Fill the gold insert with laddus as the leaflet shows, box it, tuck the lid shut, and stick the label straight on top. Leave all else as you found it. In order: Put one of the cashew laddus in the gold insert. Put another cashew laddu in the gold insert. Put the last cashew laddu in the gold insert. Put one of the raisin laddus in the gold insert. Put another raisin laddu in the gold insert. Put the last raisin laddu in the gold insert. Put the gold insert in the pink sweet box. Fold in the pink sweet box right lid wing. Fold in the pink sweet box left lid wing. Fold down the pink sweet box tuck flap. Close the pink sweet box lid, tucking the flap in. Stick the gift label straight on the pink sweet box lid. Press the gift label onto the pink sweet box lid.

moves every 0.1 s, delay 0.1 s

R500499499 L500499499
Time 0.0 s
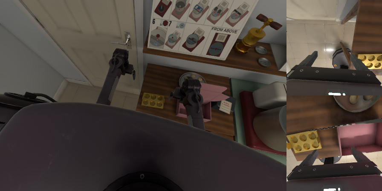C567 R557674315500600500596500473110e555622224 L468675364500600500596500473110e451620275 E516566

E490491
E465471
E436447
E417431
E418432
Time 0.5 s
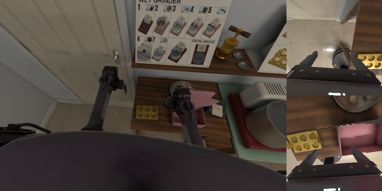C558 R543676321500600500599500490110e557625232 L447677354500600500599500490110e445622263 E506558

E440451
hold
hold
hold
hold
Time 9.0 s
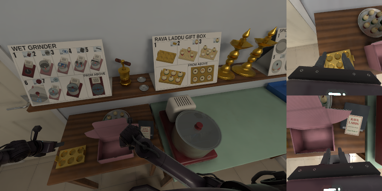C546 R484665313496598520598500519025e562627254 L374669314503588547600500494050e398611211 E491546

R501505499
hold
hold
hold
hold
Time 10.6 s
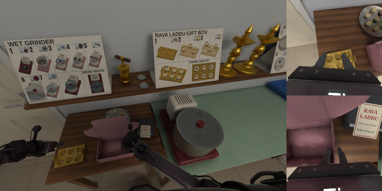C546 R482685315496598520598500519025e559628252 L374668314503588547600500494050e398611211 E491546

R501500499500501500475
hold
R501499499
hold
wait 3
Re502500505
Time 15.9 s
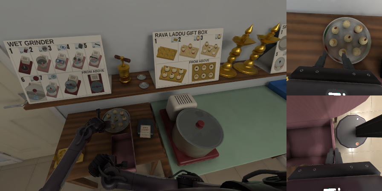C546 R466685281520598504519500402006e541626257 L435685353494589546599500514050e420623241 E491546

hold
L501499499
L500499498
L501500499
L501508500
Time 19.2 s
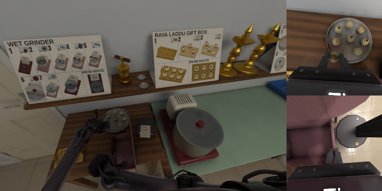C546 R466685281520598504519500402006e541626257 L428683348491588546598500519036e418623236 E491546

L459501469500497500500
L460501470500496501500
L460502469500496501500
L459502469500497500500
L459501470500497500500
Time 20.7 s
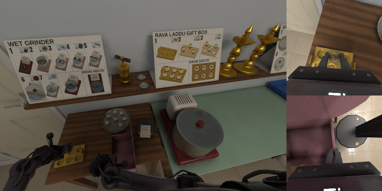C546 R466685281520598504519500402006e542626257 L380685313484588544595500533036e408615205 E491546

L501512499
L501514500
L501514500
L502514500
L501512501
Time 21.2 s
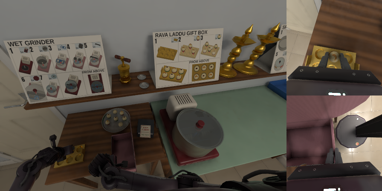C546 R466685281520598504519500402006e542626257 L380693313484588544595500533036e408616207 E491546

L501507500
L501501499500500500500
hold
hold
L501499499500500500507
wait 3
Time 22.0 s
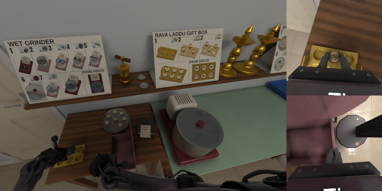C546 R466685281520598504519500402006e542626257 L380695314485588544595500532036e408617208 E491546

hold
hold
L501496499
L501484499
L502473501500501500500
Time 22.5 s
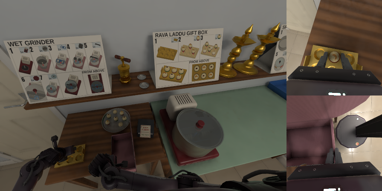C546 R466685281521598504519500402006e542626257 L380694314485588544595500532043e408617208 E491546

L511473510500503500500
L520481520500506500500
L528491529500508500500
L532498533501509500500
L533501534501510500500
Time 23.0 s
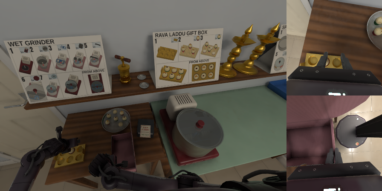C546 R466685281520598504519500402006e542626257 L390684324489588546597500523043e408618213 E491546

L534501534500510500500
L535501534500510500500
L534500534501510500500
L534500534501510500500
L534501534501510500500
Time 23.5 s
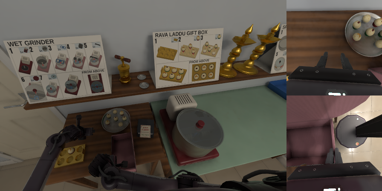C546 R466685281520598504519500402006e541626257 L408686343498588548600500504043e411620229 E491546

L534501534501510500500
L534500533501510500500
L535500533500511500500
L532501531500510500500
L520500519
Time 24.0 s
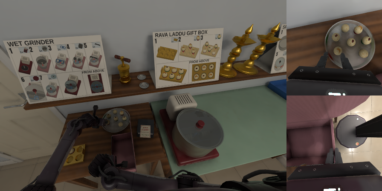C546 R466685281520598504519500402006e541626257 L426687363508588547599500484043e416619249 E491546

hold
hold
L500498498501501500500
hold
hold
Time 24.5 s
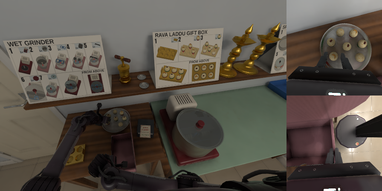C546 R466685281521598504519500402006e541626257 L429687366510587548598500480043e419618254 E491546

L501499499
hold
L500504499500499500507
L501512499
L502517500
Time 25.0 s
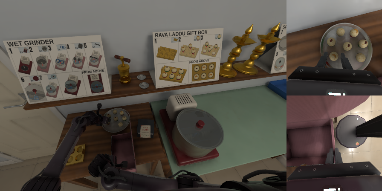C546 R466685281520598504519500402006e541626257 L429689366509587548598500481043e419618254 E491546

L501518501
L500513500
L501505499
hold
hold
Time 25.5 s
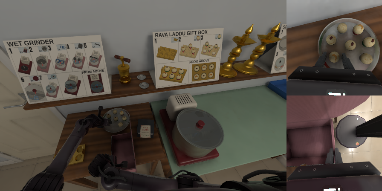C546 R466685281521598504519500402006e541626257 L429696366510587548598500481050e420618256 E491546

hold
hold
hold
L501499499500500500497
L501499499500500500496
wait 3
L501499499500500501497
hold
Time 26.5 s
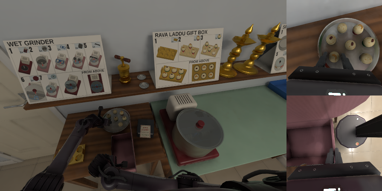C546 R466685281520598504519500402006e541626257 L429696366510587548598500481046e420618256 E491546

L501498499500500500497
hold
L501499499500500500497
hold
L501499499500500500497
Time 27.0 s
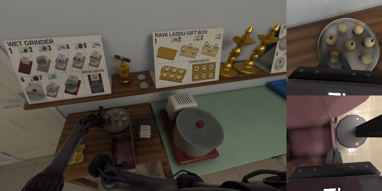C546 R466685281521598504519500402006e541626257 L429696366509587548598500481037e420618256 E491546

hold
hold
L501490499
L501475499
L496468494500498500500
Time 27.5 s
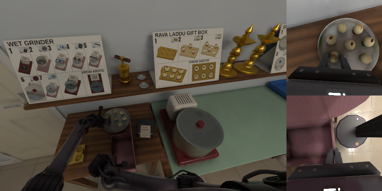C546 R466685281521598504519500402006e541626257 L429694366509588547598500481035e420618256 E491546

L488471485500495500500
L479481474500491500500
L471493465500488500500
L466500460500486500500
L465501460500485500500
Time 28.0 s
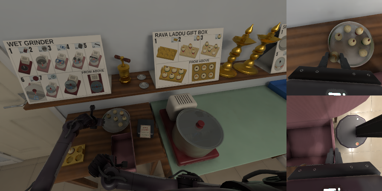C546 R466685281521598504519500402006e541626257 L420683356503588548600500494035e415621242 E491546

L466501460500485500500
L466502459500485500500
L466501459500485501500
L466501459500485501500
L466501459500485500500
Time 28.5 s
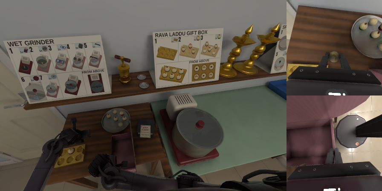C546 R466685281521598504519500402006e541626257 L401684333489587547597500523035e411620220 E491546

L466501459500485500500
L466501459500485500500e498491471
L466501459500486501500
L466501459500486501500
L467501458500485500500
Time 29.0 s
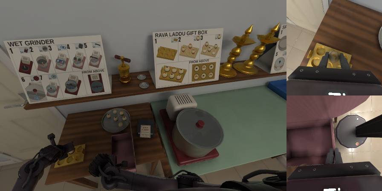C546 R466685281521598504519500402006e542626257 L381685311476587543587500549035e411616202 E491546

L475500468500488500500
L489500485
L498500497
hold
hold
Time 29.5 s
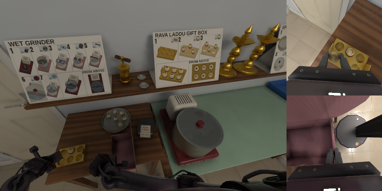C546 R466685281521598504519500402006e542626257 L370685298470587538578500562035e413614195 E491546

hold
hold
L502498499
hold
hold
hold
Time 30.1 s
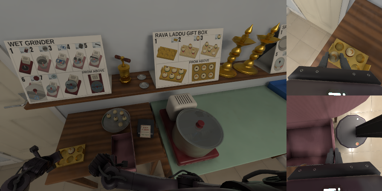C546 R466685281521598504519500402006e542626257 L370685298470587538578500562035e413614195 E491546

L502506500
L502512500
L502514499
L501513499
L502513499
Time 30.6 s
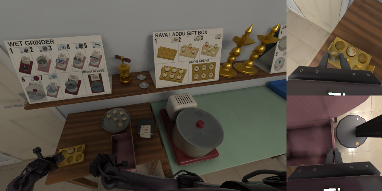C546 R466685281521598504519500402006e542626257 L371691298470587538578500562035e413614196 E491546

L502512499
L502507500
hold
L501499499
hold
L501499499500500500507
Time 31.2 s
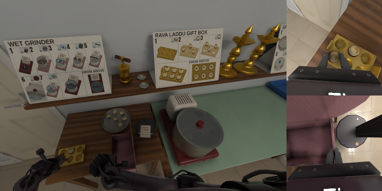C546 R466685281521598504519500402006e542626257 L371695298470587538578500562035e413615197 E491546

hold
hold
hold
hold
hold
L501496499
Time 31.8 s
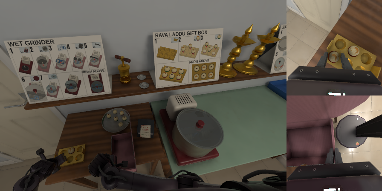C546 R466685281521598504519500402006e542626257 L371695298470587538578500562042e413615197 E491546

L501484499
L503472502
L513473512500503500500
L523481523501507501500
L530491532502509501500e494504516
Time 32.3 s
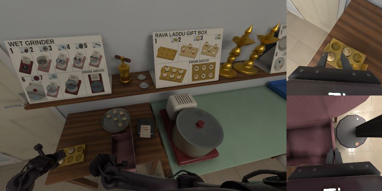C546 R466685281521598504519500402006e542626257 L375685302471587539580500560042e413615197 E491546

L534498536502510500500e493506521
L535500537502510500500
L535500537502510501500
L536500537502511501500
L537500537502511500500
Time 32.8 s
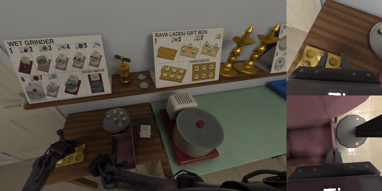C546 R466685281521598504519500402006e542626257 L393684322478586547590499543042e411618207 E491546

L536500537502510500500
L536500537503510500500
L536500537503511500500
L536500536502511501500
L537500536502510501500
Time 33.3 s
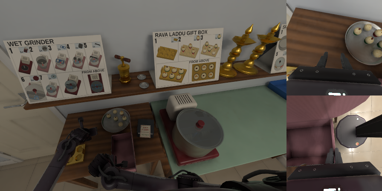C546 R466685281521598504519500402006e541626257 L412685344488583554597498524042e413621224 E491546

L537499536502510500500
L536499536502511500500
L536500536502511500500
L536500536502510500500
L536500536502510501500
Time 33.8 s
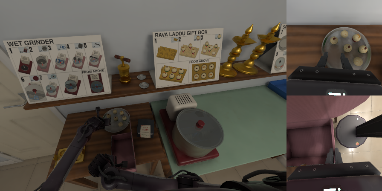C546 R466685281520598504519500402006e541626257 L432686364499582558600498504042e419622243 E491546

L536499536502510501500
L536499536502510500500
L536500535502511500500
L534500533502510500500
L521499519502506500500
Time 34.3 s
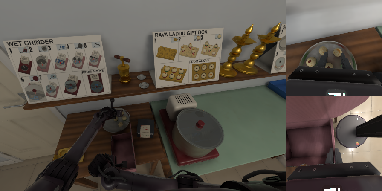C546 R466685281520598504519500402006e541626257 L451687385510579560599500484042e430615265 E491546

L507498504
hold
hold
hold
hold
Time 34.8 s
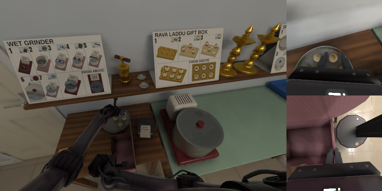C546 R466685280521598504519500402006e541626257 L455687388512579561598500480042e433612272 E491546

L501507500500500500508
L501516500
L501519500
L501516499
L500509498
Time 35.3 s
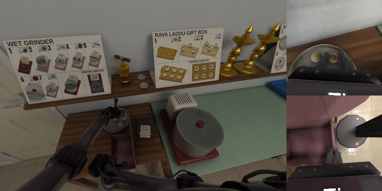C546 R466685280521598504519500402006e541626257 L454694389512579560598500480046e436609275 E491546

hold
L501498498
hold
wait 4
L500498497
hold
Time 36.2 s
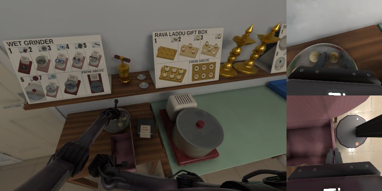C546 R466685280521598504519500402006e541626257 L454696389512579560598500480050e438607277 E491546

hold
hold
L501498499500500500497
L501498498500500500496
L501498498
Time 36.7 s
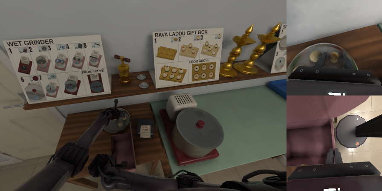C546 R466685280521598504519500402006e541626257 L454695389512579560598500480050e438608277 E491546

hold
L501498499500500501497
hold
L501498498500500500497
hold
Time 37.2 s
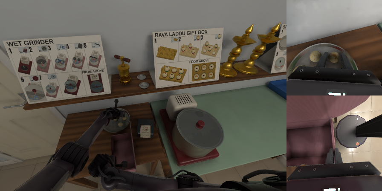C546 R466685280521598504519500402006e541626257 L454695389512579560598500480041e438608277 E491546

L501498498500500500497
hold
L501498498500500500497
hold
hold
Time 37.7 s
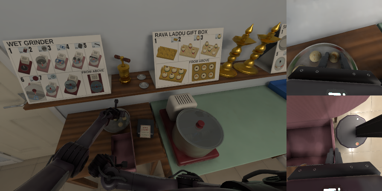C546 R466685280521598504519500402006e541626257 L454695389512579560598500480036e438608277 E491546

hold
L501490499
L501474499
L496466492
L488470480
L480479469e471515466
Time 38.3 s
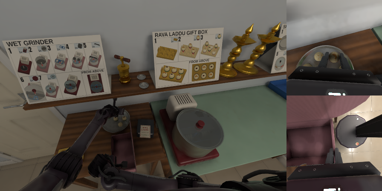C546 R466685280520598504519500402006e541626256 L453685386512579560598500481036e432612270 E491546

L474489461
L471496456
L470499455
L471498455
L471498455
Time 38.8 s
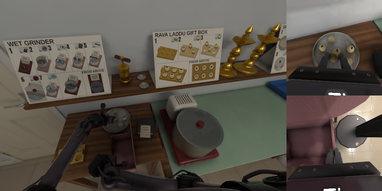C546 R466685281521598504519500402006e541626257 L438680364512579560598500481036e417620247 E491546

L470499455
L470499455
L471499455
L471499455
L471500456
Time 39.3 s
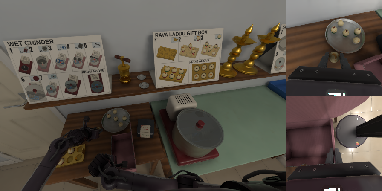C546 R466685281521598504519500402006e541626257 L421680339512579560598500480036e405617223 E491546

L471501456
L471503456
L471505456
L471507456
L472509456
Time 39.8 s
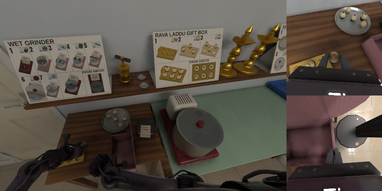C546 R466685281521598504519500402006e542626257 L405682315512579560598500480036e397606202 E491546

L479508466
L491504484
hold
L501499501
hold
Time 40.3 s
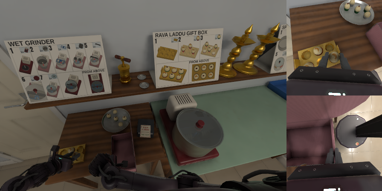C546 R466685281521598504519500402006e542626257 L397685304512579560598500480036e396600193 E491546

hold
hold
L501500499
hold
hold
hold
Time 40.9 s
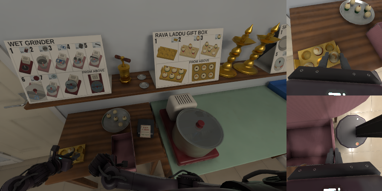C546 R466685281521598504519500402006e542626257 L397685304512579560598500480036e396600193 E491546

L501506499
L501512499
L501514499
L501513500
L502514499
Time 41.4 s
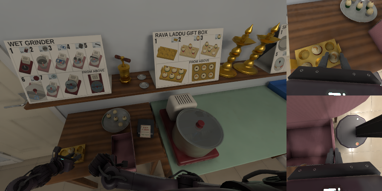C546 R466685281521598504519500402006e542626257 L397690304512579560598500480036e397602194 E491546

L501513499
L501507499
L501501499
hold
hold
L501499499500500500507
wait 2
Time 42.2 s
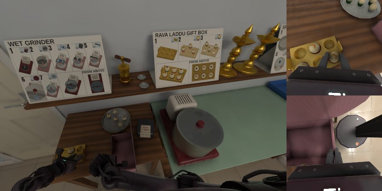C546 R466685281521598504519500402006e542626257 L397695304512579560598500480036e398604196 E491546

hold
hold
hold
L501491499
L501476499
